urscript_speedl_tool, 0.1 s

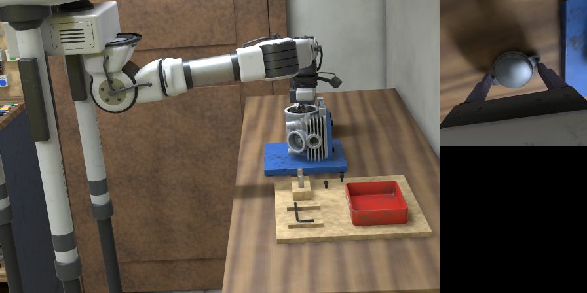R 194 633 1951, 0 100 0, -17 0 -99, 96. Base. Camera 657, -3 32 95, 100 8 0

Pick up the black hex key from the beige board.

speedl(in_tool([0.000, 0.000, -0.062, 0.00, 0.00, 0.00]), a=5)
rq_move(32)
set_base([0.000, 0.000, 0.00])
